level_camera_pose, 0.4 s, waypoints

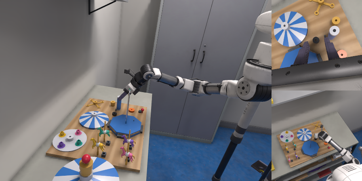R -28 465 892, -55 82 19, 32 0 95, 38. Base. Camera 611, 5 42 91, 99 -12 0
R493616473445582519532500595038 B500500500

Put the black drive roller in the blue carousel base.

R488637472437577510514499599038
